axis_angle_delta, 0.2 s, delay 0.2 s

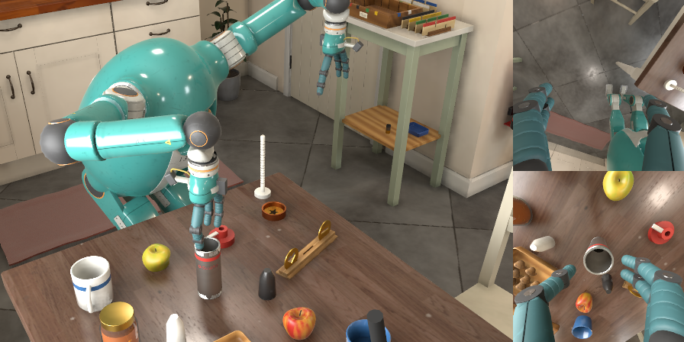R 494 -428 165, -1 -1 -100, -29 96 0, 66, tips 0 -42 146, 12 41 147, -12 41 147. L 439 271 240, 0 0 -100, 0 -100 0, 126, tips 0 75 145, 12 -74 147, -12 -74 147. Base. Camera 1125 -1238 922, -45 73 -51, 85 53 0

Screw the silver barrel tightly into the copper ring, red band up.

right position: 0.1 0.0 -3.9; rotation: -0.15 0.59 -0.79 0.1; gripper: 5.7; thumb: 0.0 0.3 0.0; index: 0.0 -0.3 0.0; middle: 0.0 -0.3 0.0
left position: 0.0 0.0 0.0
base: 0.0 0.0 0.0
